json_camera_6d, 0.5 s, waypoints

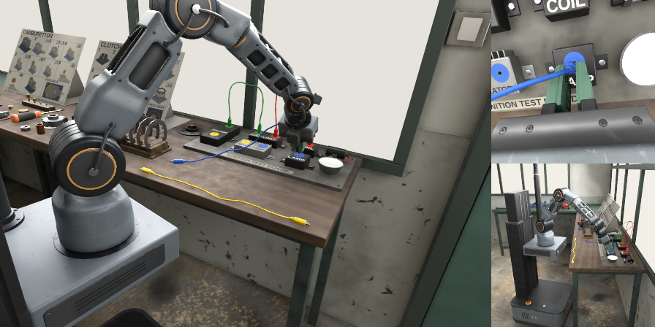R 153 -53 941, 15 60 78, 90 25 -37, 11. Base. Camera 425, 7 -90 -43
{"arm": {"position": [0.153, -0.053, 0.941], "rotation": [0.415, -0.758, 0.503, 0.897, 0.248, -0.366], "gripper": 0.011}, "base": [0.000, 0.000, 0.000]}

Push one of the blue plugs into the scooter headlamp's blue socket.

{"arm": {"position": [0.153, -0.039, 0.948], "rotation": [0.415, -0.758, 0.503, 0.897, 0.248, -0.366], "gripper": 0.000}, "base": [0.000, 0.000, 0.001]}
